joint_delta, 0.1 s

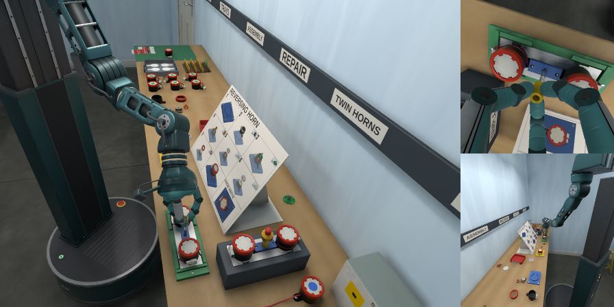R joints 12 29 60 -37 -54 -115, 603 -165 95, 19 -4 -98, -48 87 -13, 10, tips 0 -13 152, 11 7 152, -12 7 152. Torso joints 822. Base. Camera 886 -568 685, -31 73 -60, 89 45 8

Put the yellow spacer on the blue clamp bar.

R500502482493513512490t499509495i488497494m513490492 B500500500
